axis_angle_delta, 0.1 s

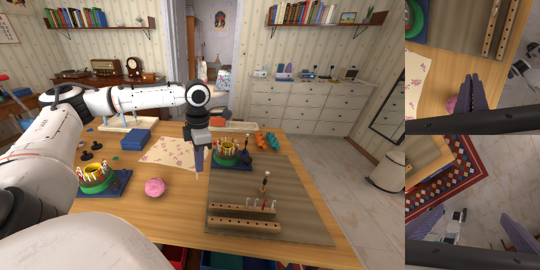R 432 -250 383, 0 0 -100, 0 -100 0, 128. L 413 369 189, 1 0 -100, -49 -87 0, 3. Base. Head 46 32. Camera 132 64 572, 59 61 -52, 72 -70 0

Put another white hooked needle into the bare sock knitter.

right position: 0.0 0.0 0.0
left position: -3.0 5.7 0.9; rotation: 0.04 0.03 1.00 10.1; gripper: 0.0
base: 0.0 0.0 0.0
head: -0.1 0.1
